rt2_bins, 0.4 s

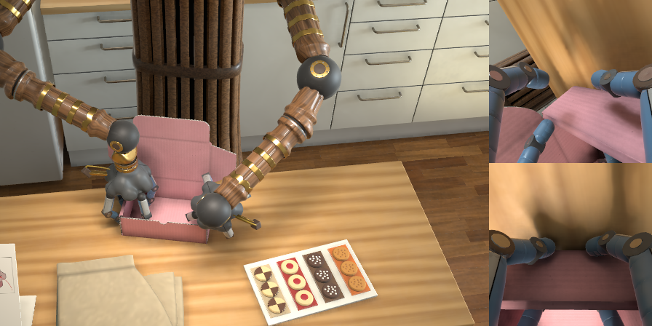R 582 -79 871, 0 2 -100, -69 72 1, 59, tips 0 -39 179, 39 0 179, 1 40 180, -40 0 180. L 576 159 919, -70 0 -72, 65 43 -63, 76, tips 0 47 179, 48 0 179, -3 -48 178, -48 3 179. Base. Camera 1837 226 2365, -70 0 -71, -5 100 5

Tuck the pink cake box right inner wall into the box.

0 128 128 128 128 128 128 168 128 128 128 128 128 128 127 127 128 129 129 127 128 128 122 132 125 130 171 128 128 128 128 128 128 130 128 128 129 126 128 128 128 128
